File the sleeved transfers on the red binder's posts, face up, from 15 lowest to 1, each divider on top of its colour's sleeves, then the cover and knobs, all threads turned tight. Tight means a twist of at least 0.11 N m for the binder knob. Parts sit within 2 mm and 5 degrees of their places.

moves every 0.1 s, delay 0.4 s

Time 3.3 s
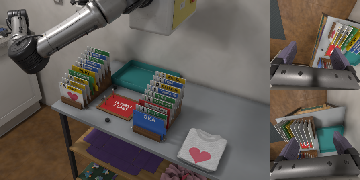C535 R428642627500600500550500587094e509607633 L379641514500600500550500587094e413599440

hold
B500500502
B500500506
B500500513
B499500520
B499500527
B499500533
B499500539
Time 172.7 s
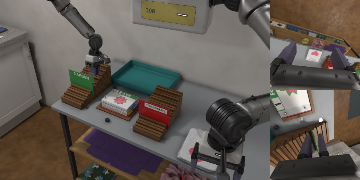C535 R443690554493598484447483417018e403576567 L550641353500600500409500541094e621599394

hold
R500500500
R500500501500500500482
hold
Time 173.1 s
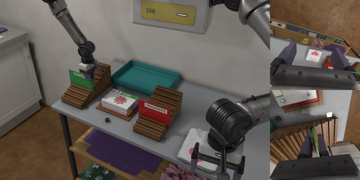C535 R438698556500600499448500415018e403578565 L550641353500600500409500541094e621599394

hold
hold
hold
hold
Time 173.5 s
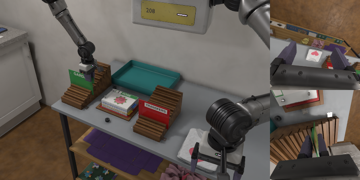C535 R438698556500600500448500415018e403579565 L550641353500600500409500541094e621599394

R500497500
R500482500
R501466500
R504464499496500503500
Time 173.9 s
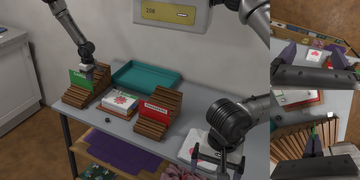C535 R438698556500600500448500415003e403578565 L550641353500600500409500541094e621599394

R509471497491500505500
R516480495487500507500
R519486494484500509500
R523493493483500510500
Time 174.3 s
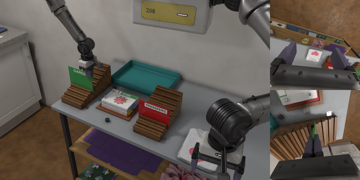C535 R438688556499600499448499415003e399570563 L550641353500600500409500541094e621599394

R527498493483500510500
R529503492483500510500
R531507492483500510500
R534511492482500510500
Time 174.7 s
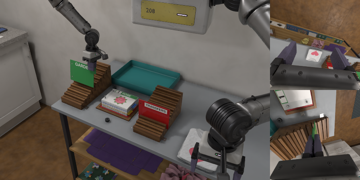C535 R445680554488597480449476417003e402572566 L550641353500600500409500541094e621599394

R536514493482500510500e539543524
R536516493483500510500
R536518491483500510500
R536520492483500510500
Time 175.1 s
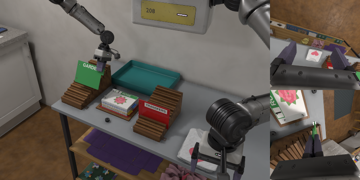C535 R457682550474586456455449427003e414587577 L550641353500600500409500541094e621599394

R536522493483500510500
R535523493484500510500
R534523493484500510500
R531523494483500510500
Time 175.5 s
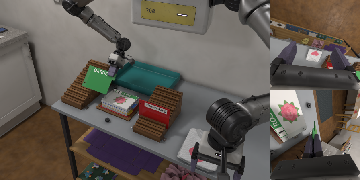C535 R473689547462567436465426443003e434605584 L550641353500600500409500541094e621599394

R529522495483500510500
R526521495484500510500
R523520496485500509500
R517517497487500508500
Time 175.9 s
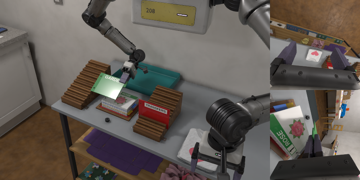C535 R487699543453543423478410464003e457621584 L550641353500600500409500541094e621599394

R512515498489500507500
R506512499494500504500
R502510499
hold
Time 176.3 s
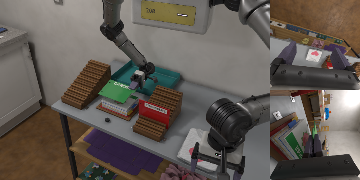C535 R498708541449516415491401487003e479634574 L550641353500600500409500541094e621599394

R499502501
hold
hold
hold
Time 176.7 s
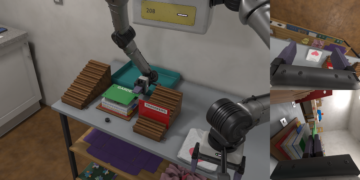C535 R501712541449507414496400494003e487638568 L550641353500600500409500541094e621599394

R499498500497500497500
R499496500494500494500
R498495500493500492500
R499494501492501490500
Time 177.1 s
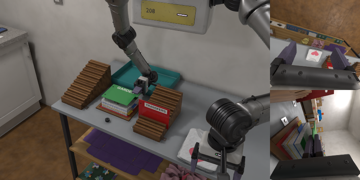C535 R501713541449507415496400494003e487638568 L550641353500600500409500541094e621599394

R499494502493501491500
R499495502494500493500
R499498501496500496500
hold
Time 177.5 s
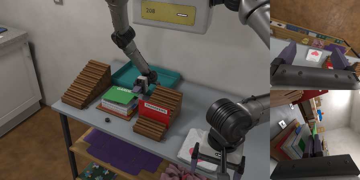C535 R500711541449504414485401504003e486637569 L550641353500600500409500541094e621599394

R500500499
hold
hold
R500500500500500500516
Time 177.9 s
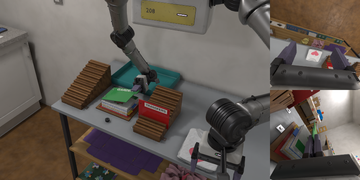C535 R500709541449502414479403510003e485637569 L550641353500600500409500541094e621599394

hold
hold
hold
hold
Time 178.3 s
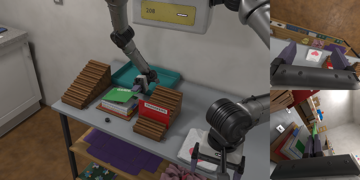C535 R500709541448502414478403510003e485637569 L550641353500600500409500541094e621599394

hold
R503500498
R520500489
R535498480
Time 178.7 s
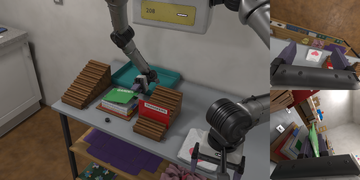C535 R500709541448502414478403510019e485637569 L550641353500600500409500541094e621599394

R530489483500500499500
R512478492501500499500e487489519
R498474498506499498500e471482530
R497474495511498496500
R498475489515498494500
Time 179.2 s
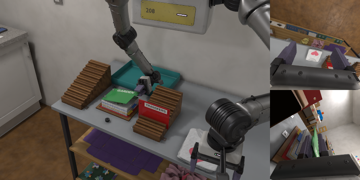C535 R509709535448502414478403510019e490638567 L551641353500600500409500541094e621599394

R499477486517498492500
R502480483518497492500
R506481480518497492500
R509483476518497492500
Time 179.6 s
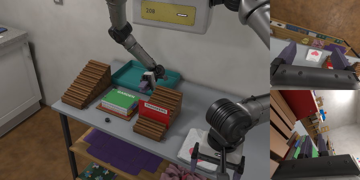C535 R510698533450515415474404499019e476630579 L550641353500600500409500541094e621599394

R511486474518497492500
R513489472518497492500
R516491471518498492500
R518494470517498493500
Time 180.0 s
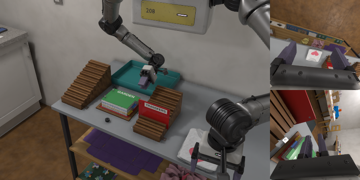C535 R511690525456543421462411473019e467623585 L550641353500600500409500541094e621599394

R519496469517497493500e517513489
R519499470518497492500e519517484
R520502471518498492500e523518481
R521505472518498492500
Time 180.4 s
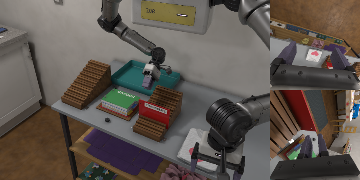C535 R517685513466567434454427450019e471624585 L550641353500600500409500541094e621599394

R521508473518497492500
R520512476519497492500
R519515479519498492500
R519519482518498492500
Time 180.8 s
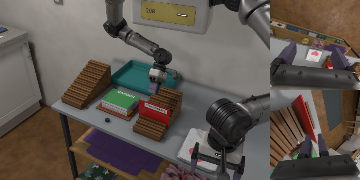C535 R525685500477585453448448432019e480632577 L550641353500600500409500541094e621599394

R517523485517497492500
R513525489516498493500
R510523493514498494500
R506514497509499496500
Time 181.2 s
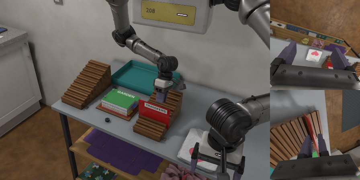C535 R533691490489597478446475419019e491639564 L550641353500600500409500541094e621599394

hold
hold
hold
R500500500500500500482
